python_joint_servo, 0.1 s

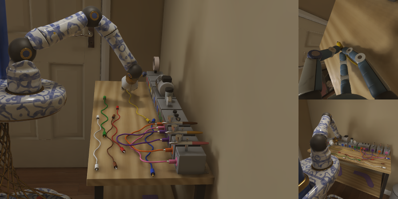R joints -28 61 -17 89 -95 -62 -140, 525 335 20, -9 76 -65, 5 -64 -76, 25, tips 0 -32 146, 6 -13 147, -7 -13 147. Torso joints 532. Base. Camera 405 -1501 660, 13 93 -35, 99 -11 6
arm.servo_j([-0.492, 1.057, -0.288, 1.561, -1.657, -1.081, -2.447])
arm.gripper.move(0.025)
arm.move_thumb(0.000, -0.032, 0.146)
arm.move_index(0.006, -0.013, 0.147)
arm.move_middle(-0.007, -0.013, 0.147)
torso.move(0.532)
base.move(0.000, 0.000, 0.000)

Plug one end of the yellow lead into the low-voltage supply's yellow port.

arm.servo_j([-0.499, 1.015, -0.297, 1.576, -1.678, -1.089, -2.418])
arm.gripper.move(0.024)
arm.move_index(-0.003, -0.012, 0.143)
arm.move_middle(0.001, -0.017, 0.143)
